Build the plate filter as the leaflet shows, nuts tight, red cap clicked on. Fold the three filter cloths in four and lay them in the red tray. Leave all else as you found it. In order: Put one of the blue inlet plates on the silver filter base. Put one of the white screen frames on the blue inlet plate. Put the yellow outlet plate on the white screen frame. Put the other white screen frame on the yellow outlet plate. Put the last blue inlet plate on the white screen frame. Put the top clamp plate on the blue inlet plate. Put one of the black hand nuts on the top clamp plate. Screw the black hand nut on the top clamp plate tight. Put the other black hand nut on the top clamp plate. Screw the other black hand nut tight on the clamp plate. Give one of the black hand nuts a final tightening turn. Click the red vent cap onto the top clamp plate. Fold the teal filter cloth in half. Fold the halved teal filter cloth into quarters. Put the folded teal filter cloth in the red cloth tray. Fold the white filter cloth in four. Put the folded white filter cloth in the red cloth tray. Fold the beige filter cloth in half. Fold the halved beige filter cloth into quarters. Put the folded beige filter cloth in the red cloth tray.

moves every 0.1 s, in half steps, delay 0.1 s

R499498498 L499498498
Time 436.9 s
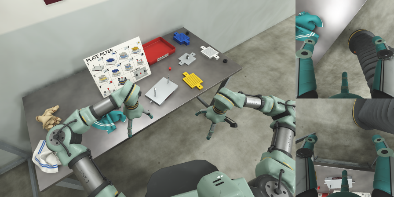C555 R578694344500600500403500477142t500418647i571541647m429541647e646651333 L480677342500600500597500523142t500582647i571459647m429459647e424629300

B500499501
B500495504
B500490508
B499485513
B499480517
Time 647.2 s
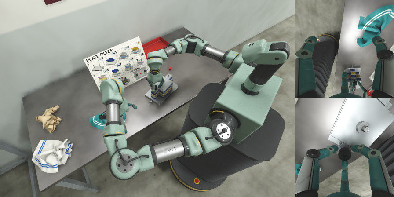C555 R506697411500600501583501444042t500471646i525514647m475514647e562646453 L463678347500600500404500529142t500582647i571459647m429459647e480634281

R504496499500414500500
R502498499500414500500
R504498499500414500500
R503498501500414500500
R503496501500414500500
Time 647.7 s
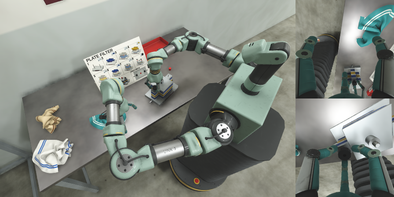C555 R506697411499600501600501494042t500471646i525514647m475514647e562643453 L463678347500600500404500529142t500582647i571459647m429459647e480634281

R503498501500414500500
R503496501500420500500
R504498500500442500500
hold
hold
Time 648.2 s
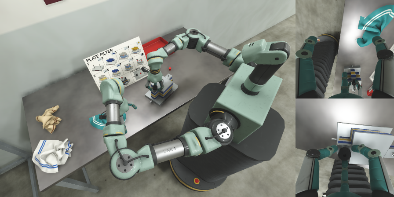C555 R506697411499600500589500545042t500471646i525514647m475514647e563639453 L463678347500600500404500529142t500582647i571459647m429459647e480634281

hold
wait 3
Rt500504500i495497500m505497500
hold
Rt500504500i495497500
Rt500504500i495497500m505497500
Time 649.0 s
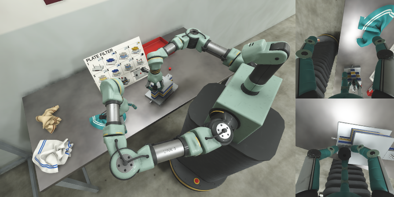C555 R506697411499600500589500546035t500474646i522513647m478513647e563638453 L463678347500600500404500529142t500582647i571459647m429459647e480634281

Rt500504500i495497500m505497500
Rt500499500i499499499m505497500
Rt500502499i495497498m504498498
R502498499t500506497i491495495m508496495
hold
Ri491495496m508496496
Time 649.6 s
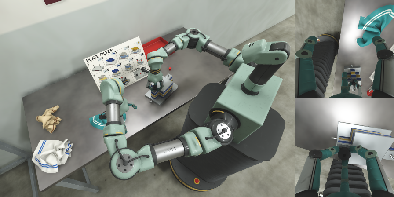C555 R506697411499600500589500546029t500476646i519511647m482511647e562639453 L463678347500600500404500529142t500582647i571459647m429459647e480634281

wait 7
Rt500506498i490494495m509494496
Rt500507498i488494495m510494495
Ri488493495m511493495
hold
R504496500t500507497
Ri488493494
R504496500500504500500
R504496499500514500500
R504496499500526500500
R504496499500536500500
R502496499500542500500
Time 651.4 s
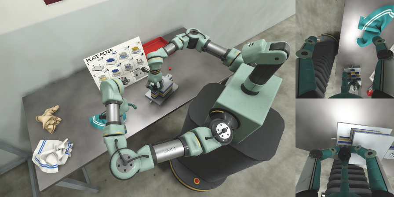C555 R506697411499600501592500539028t500477646i519510647m482511646e562639453 L463678347500600500404500529142t500582647i571459647m429459647e480634280

R503496501498544501500
R503496501498544501500
R504496500500544500500
R504496499500542500500
R502496499500542500500
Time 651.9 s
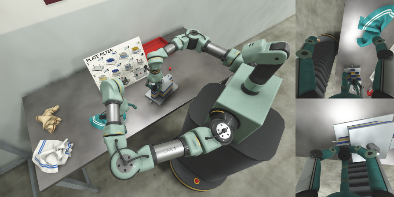C555 R506697411500600500599500511028t500477646i519510647m482511646e562640453 L463678347500600500404500529142t500582647i571459647m429459647e480634280

R502496499500542500500
R503496501500544500500
R504496500501544502500
R504496500501544502500i488495495
R503496501501542502500
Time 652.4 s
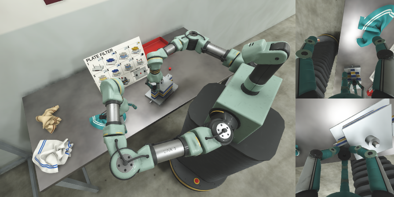C555 R506697411500600500598500482028t500477646i519510647m482511646e562642453 L463678347500600500404500529142t500582647i571459647m429459647e480634280

R503496501500542500500
R504496500500542500500
R504496500500544500500t500506498i490495496m509494496
R504496499500540500500t500505498i492497496m508495496
R503496501500530500500
